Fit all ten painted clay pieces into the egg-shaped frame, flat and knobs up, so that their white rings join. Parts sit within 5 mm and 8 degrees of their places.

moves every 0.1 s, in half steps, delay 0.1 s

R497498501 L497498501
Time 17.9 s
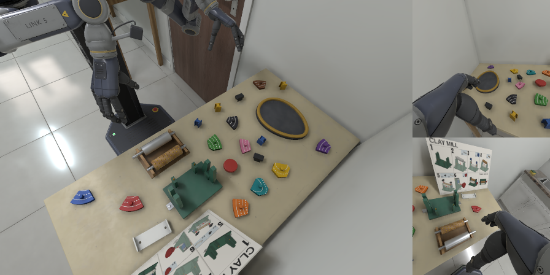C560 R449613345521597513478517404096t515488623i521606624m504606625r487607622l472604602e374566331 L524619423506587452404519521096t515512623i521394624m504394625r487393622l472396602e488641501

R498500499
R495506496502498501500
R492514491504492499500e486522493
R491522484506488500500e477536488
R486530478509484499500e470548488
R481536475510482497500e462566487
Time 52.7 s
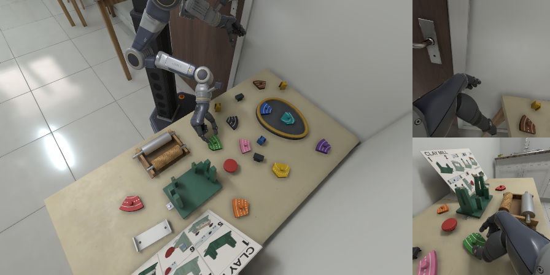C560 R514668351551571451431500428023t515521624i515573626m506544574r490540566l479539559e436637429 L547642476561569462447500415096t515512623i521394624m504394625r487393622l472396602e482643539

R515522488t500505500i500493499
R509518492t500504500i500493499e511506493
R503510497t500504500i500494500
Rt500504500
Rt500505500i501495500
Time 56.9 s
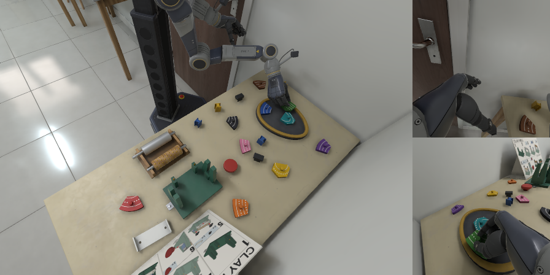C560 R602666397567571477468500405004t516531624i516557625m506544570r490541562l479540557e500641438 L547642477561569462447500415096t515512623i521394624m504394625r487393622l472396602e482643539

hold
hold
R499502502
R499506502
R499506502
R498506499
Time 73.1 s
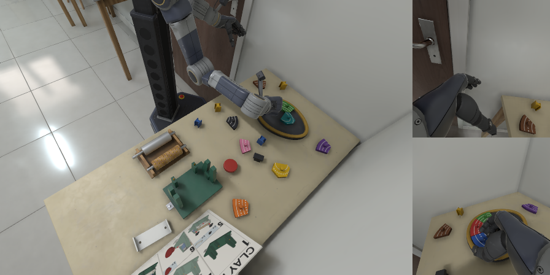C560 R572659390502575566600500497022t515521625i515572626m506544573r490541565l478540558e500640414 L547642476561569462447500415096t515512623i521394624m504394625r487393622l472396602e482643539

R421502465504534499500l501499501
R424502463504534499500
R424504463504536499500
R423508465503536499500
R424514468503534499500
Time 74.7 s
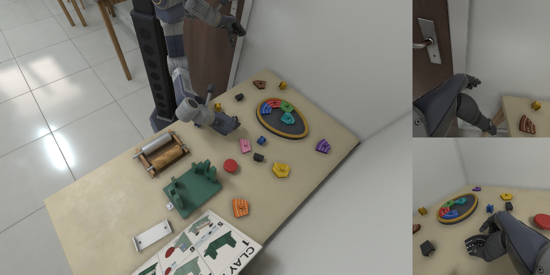C560 R537668371542571557581500441021t515522625i515572626m506544574r490540566l479539560e476647429 L547642476561569462447500415096t515512623i521394624m504394625r487393622l472396602e482643539

R511520517t500505500i500493500
R507516511t500505500i500493500
R502510505i501493500
Rt500505500i501492500
R499500502t500505500i501493500
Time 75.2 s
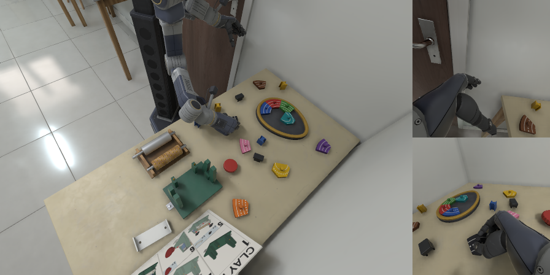C560 R539673374542571557581500441007t515530625i515560626m506544574r490540566l479539560e473647431 L547642476561569462447500415096t515512623i521394624m504394625r487393622l472396602e482643539

Rt500505500i501494500
Rt500503499i501494498m500500499l500500499
Ri501495497m500500498r500501498l500500498
Ri500496498m500500497
Rr500501498l500501498
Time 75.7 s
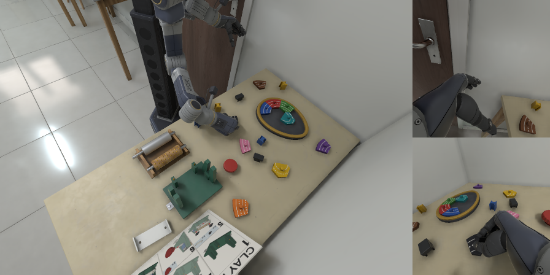C560 R539673374542571557581500441005t516530625i516556627m506544573r490540565l479539559e473647431 L547642476561569462447500415096t515512623i521394624m504394625r487393622l472396602e482643539

hold
hold
hold
R499486502
R504470501
R522452499
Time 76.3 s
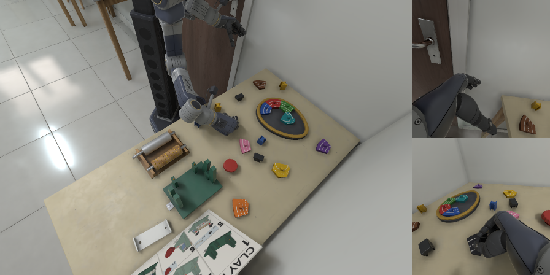C560 R539672374542571557581500441004t516531625i516556626m506544571r490541563l479540557e473647431 L547642476561569462447500415096t515512623i521394624m504394625r487393622l472396602e482643539

R543438498500502500500
R569446496
R589462494500502500500
R596478493500504500500
R597488493
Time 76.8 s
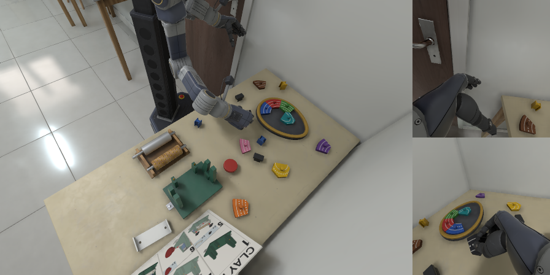C560 R554659373542571557580500440004t515531625i516556626m506544571r490541563l479540557e481646426 L547642476561569462447500415096t515512623i521394624m504394625r487393622l472396602e482643539

R597494495500504500500
R597496493
R597498493499504497500e555482481
R597500493499504497500
R597504493498504499500
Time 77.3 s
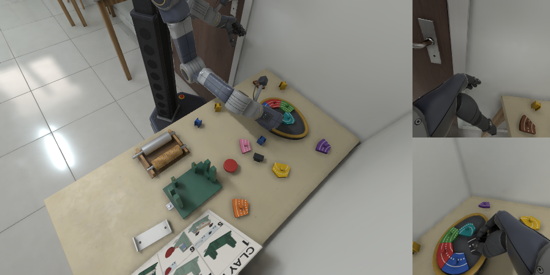C560 R582657371544570556578500438004t515531625i516556626m506544571r490541563l479540557e495643419 L547642476561569462447500415096t515512623i521394624m504394625r487393622l472396602e482643539

R597506493498506499500
R589510494
R578516495500504500500
R561524495
R541528497
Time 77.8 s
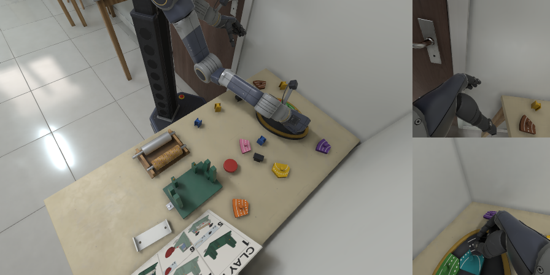C560 R608660370546570555576500436004t515531625i516556626m506544571r490541563l479540557e510635413 L547642476561569462447500415096t515512623i521394624m504394625r487393622l472396602e482643539

R520524498
R504516499498502499500
R497508501
hold
R499500502
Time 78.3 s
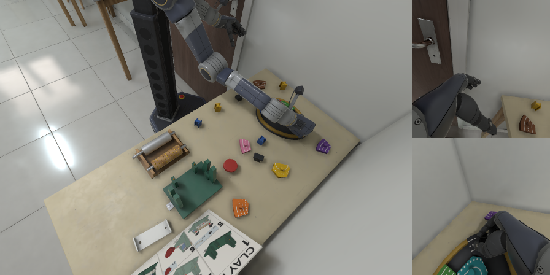C560 R614666369546571554576500435004t515531625i516556626m506544571r490541563l479540557e513633411 L547642476561569462447500415096t515512623i521394624m504394625r487393622l472396602e482643539

hold
R497498501500502500500
R497502501
R498506499
R498506499
R499508502500502500500
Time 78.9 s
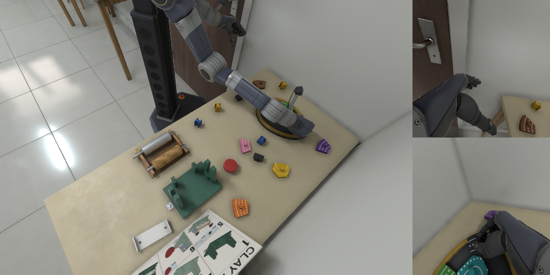C560 R614667369547571553575500434004t515531625i516556626m506544571r490541563l479540557e513633411 L547642476561569462447500415096t515512623i521394624m504394625r487393622l472396602e482643539

R499510502
R499510502
R497506501
R497504501500498500500
R499502502
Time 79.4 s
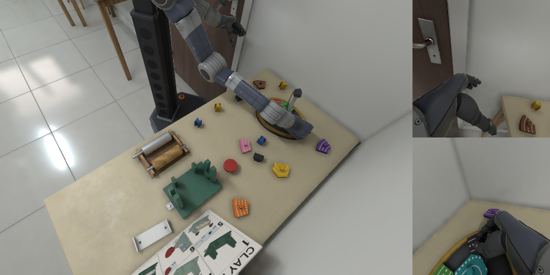C560 R614669369547571553575500434004t515531625i516556626m506544571r490541563l479540557e513633411 L547642476561569462447500415096t515512623i521394624m504394625r487393622l472396602e482643539

R499500502
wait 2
Rt499502499i500498499
R499498502t499500500i500500501
R499494502t500498500i500502500
R497490501t500497500i500503500
R495480502498502499500t501496500i500503499
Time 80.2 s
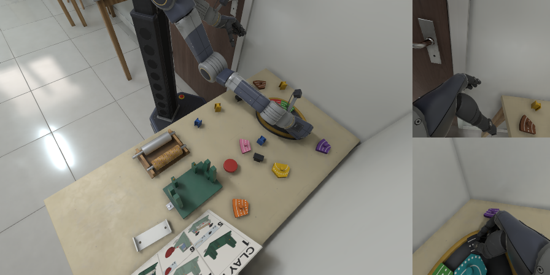C560 R614669369546571554575500434006t515530625i516558627m506544571r490541563l479540557e513633411 L547642476561569462447500415096t515512623i521394624m504394625r487393622l472396602e482643539

R491470501498508499500t500493500i498514500m500500501r500500501l500500501
R479466499500518500500t500490500i499517499m500500502r500500502
R468466495500528500500t499494500i499514498
R461474495500534500500i500507498m500500502l500500501
R460482495500536500500t500501500r500499501
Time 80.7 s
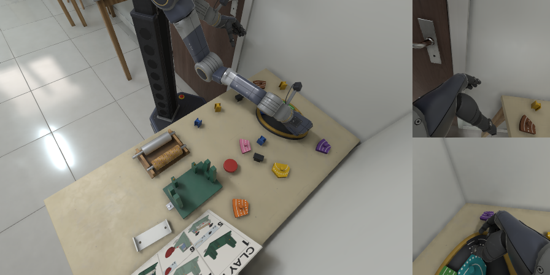C560 R610662368553571546566500425022t516520625i515570626m507544573r490541565l478540558e508637416 L547642476561569462447500415096t515512623i521394624m504394625r487393622l472396602e482643539

R460488495500536500500
R461490495500536500500t500501500l501499501
R461492495500536500500
R461496495501538498500
R461498497501538498500
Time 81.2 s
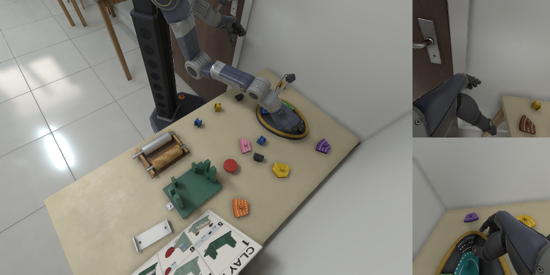C560 R600659365566571525536500407022t515521625i515573625m507544574r490540566l479539559e498643426 L547642476561569462447500415096t515512623i521394624m504394625r487393622l472396602e482643539

R461496495500536500500
R462498493502536501500
R463500496502536501500
R461500495500538500500
R463498496500538500500
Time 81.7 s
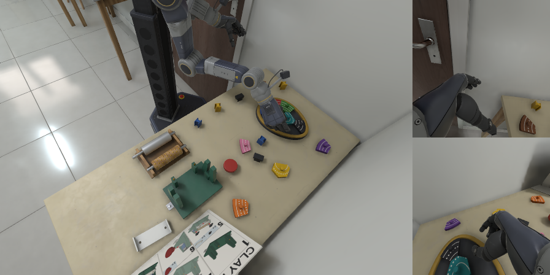C560 R589659362571571501501500400022t515521625i515573625m507544574r490540566l479539559e490645431 L547642476561569462447500415096t515512623i521394624m504394625r487393622l472396602e482643539

R464498494500536500500
R464500494500536500500
R463500496500538500500
R464500494500538500500
R464500494500536500500
